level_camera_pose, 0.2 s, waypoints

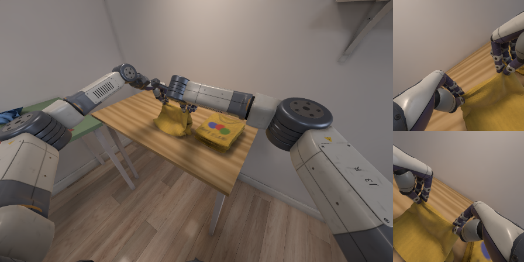R -56 328 551, -14 95 28, 38 -21 90, 1, tips 16 41 124, 22 54 127, 5 58 125, -12 49 121, -28 50 109. L -165 327 632, 23 97 9, -60 22 -77, 0, tips 16 -38 124, 22 -53 126, 4 -53 126, -13 -47 122, -28 -49 109. Base. Head 9 40. Camera 455, 0 64 77, 100 0 0
R486582388486595528538479590001t500500500i500500500m500500500r500500500l500500500 L459582408523597509440522423000t500500500i500500500m500500500r500500500l500500500 B500500500 E500500

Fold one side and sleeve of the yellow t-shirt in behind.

R486580388487595529538478590000t504537479i497473487m500491497r500500501 L459579408524597510439523424000t505462480i497524488m501511494
